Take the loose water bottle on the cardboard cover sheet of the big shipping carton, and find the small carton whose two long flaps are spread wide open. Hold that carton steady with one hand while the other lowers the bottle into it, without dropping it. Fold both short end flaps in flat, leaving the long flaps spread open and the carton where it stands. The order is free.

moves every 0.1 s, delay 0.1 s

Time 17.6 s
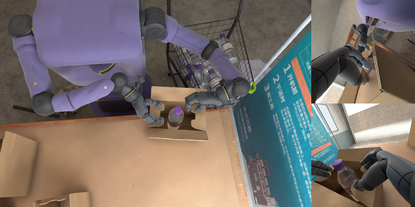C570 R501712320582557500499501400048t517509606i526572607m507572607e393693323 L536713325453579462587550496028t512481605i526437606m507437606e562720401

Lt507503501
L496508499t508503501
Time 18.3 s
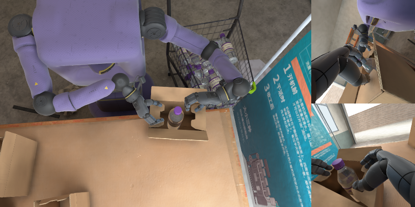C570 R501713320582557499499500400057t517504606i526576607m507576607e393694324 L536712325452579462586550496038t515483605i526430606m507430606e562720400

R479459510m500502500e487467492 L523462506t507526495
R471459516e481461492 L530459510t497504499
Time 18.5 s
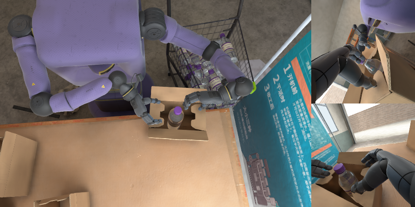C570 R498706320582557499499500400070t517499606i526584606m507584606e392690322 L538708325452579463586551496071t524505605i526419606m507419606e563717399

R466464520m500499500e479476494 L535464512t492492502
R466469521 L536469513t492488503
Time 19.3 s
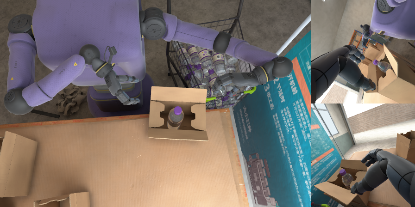C570 R478684333582557499499500400070t517498606i526583607m507583607e380675319 L562686332451579462586551496070t517503606i526417606m507417606e570699397

L498499502
hold
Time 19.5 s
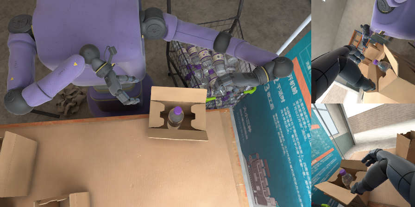C570 R478684332582557499499500400070t517498606i526583607m507583607e380675319 L562686332451579463586551496070t517502606i526417606m507417606e570699396

hold
hold
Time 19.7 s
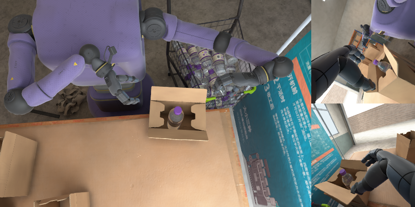C570 R478684333582557499499500400070t517498606i526583607m507583607e380675319 L562686332451579462586551496070t517502606i526417606m507417606e570699397

hold
hold
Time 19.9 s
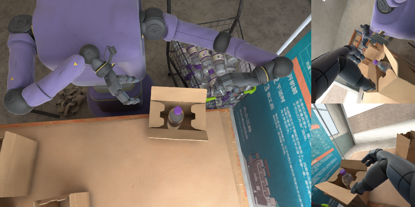C570 R478684333582557499499500400070t517498606i526583607m507583607e380675319 L562686332451579462586551496070t517502606i526417606m507417606e570699397

hold
hold
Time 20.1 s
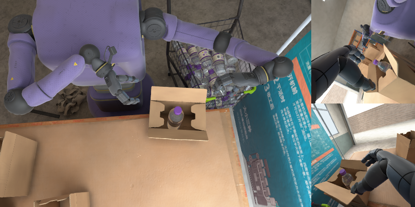C570 R478684333582557499499500400070t517498606i526583607m507583607e380675319 L562686332451579462586551496070t517502606i526417606m507417606e570699397

hold
hold
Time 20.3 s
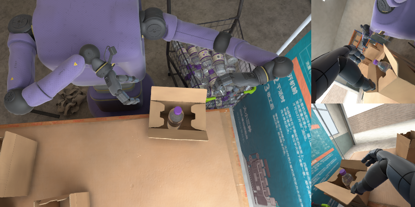C570 R478684333582557499499500400070t517498606i526583607m507583607e380675319 L562686332451579462586551496070t517502606i526417606m507417606e570699397

done
